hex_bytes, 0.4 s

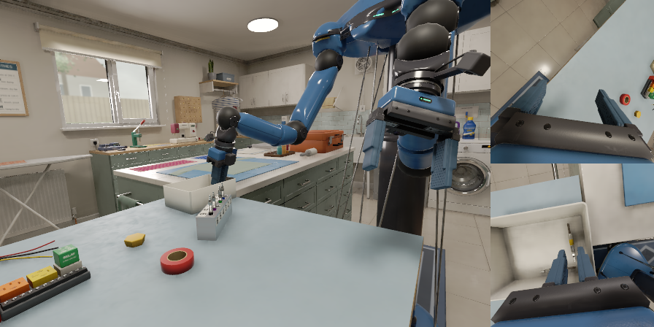R -102 196 821, -22 95 19, 61 -2 79, 22. L 236 80 353, -32 87 -38, -95 -30 10, 94. Camera 256, -1 17 99, 100 4 0

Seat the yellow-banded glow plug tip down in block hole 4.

7EE8007F482082080BC41800801800800800800000
